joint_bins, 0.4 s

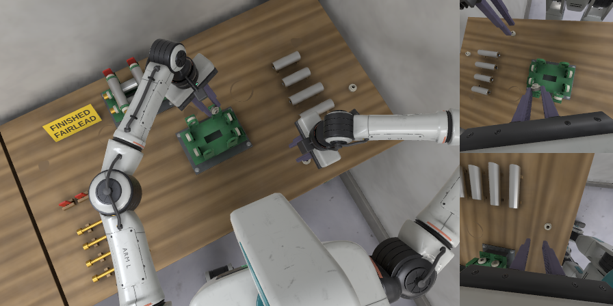R joints 118 57 -125 129 -87 62 -31, 376 -199 87, 10 15 -98, -98 -14 -12, 32. L joints 93 3 -87 44 108 -92 -111, 555 -9 147, -17 -26 -95, -47 87 -15, 23. Torso joints 380. Base. Camera 187 57 1128, 23 -7 -97, -32 -95 -1

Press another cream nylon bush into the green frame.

106 124 128 120 117 149 127 65 133 114 120 117 107 139 84 0 128 128 128 128
